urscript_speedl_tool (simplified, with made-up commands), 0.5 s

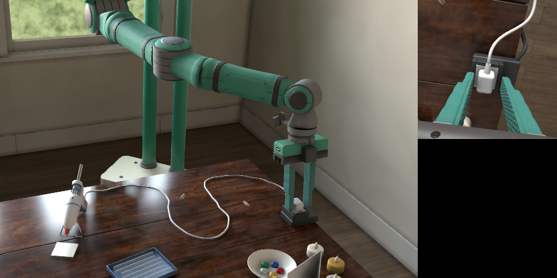R 274 794 1264, 6 99 -14, 90 0 43, 42. Camera 1758, 3 45 89, 100 -6 0

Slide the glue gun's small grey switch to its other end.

speedl(in_tool([-0.005, -0.009, -0.001, 0.00, 0.00, 0.01]), a=5)
rq_move(172)
